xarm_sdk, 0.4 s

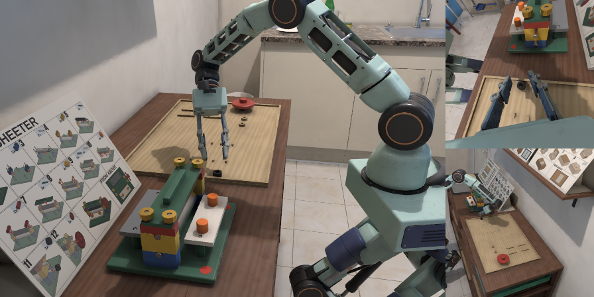R 442 -198 82, -4 70 -72, 100 6 1, 44. Base. Camera 503 747 548, -8 -90 -44, -100 9 -1
arm.set_servo_cartesian([441.8, -198.4, 81.7, 179.5, -44.3, 93.6])
arm.set_gripper_position(273)
base.move(0.0, 0.0, 0.0)

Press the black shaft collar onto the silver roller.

arm.set_servo_cartesian([435.4, -196.1, 41.2, 179.6, -44.3, 93.6])
arm.set_gripper_position(224)
base.move(-0.1, -0.2, 0.0)
